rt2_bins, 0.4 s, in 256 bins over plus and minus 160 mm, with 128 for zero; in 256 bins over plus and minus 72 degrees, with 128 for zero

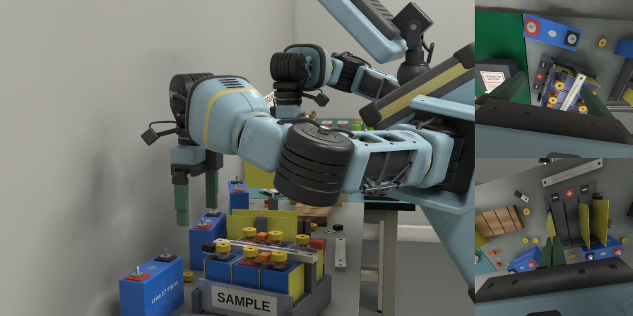R 437 -73 225, 0 -1 -100, -17 98 -1, 1. L 457 404 204, 0 0 -100, 0 -100 0, 110. Base. Camera -34 1432 511, 37 -91 -18, -93 -37 -2

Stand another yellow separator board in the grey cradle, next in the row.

0 130 160 97 128 129 129 255 128 128 128 128 128 128 0 128 128 128
